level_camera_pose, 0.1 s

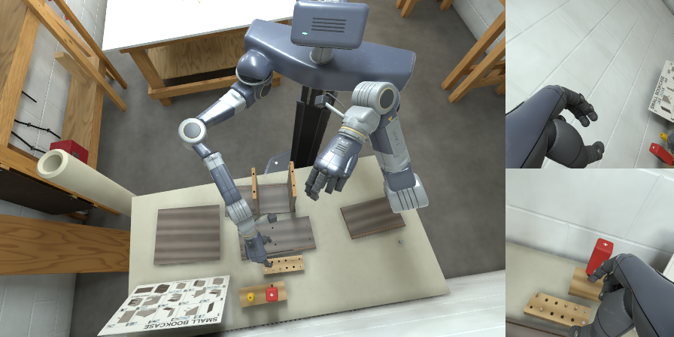R -19 1020 100, 37 93 0, 1 -1 -100, 47, tips 15 4 124, 15 89 126, 6 43 74, -10 40 66, -22 39 59. L 108 606 205, -19 86 -47, 57 49 66, 30, tips 15 -25 124, 24 -69 125, 6 -69 125, -10 -40 66, -22 -39 59. Base. Camera 2031, -7 91 40, 100 8 0
R495755275537593500501499400047t500500500i500500500m500500500r500500500l500500500 L527651301481586453557549566030t500500500i500500500m500500500r500500500l500500500 B500500500

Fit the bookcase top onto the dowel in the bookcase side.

R495755275538593500501499400047m500500499r500500499l500500499 L527652301481586453557549566030i500499501r500500501 B450512535
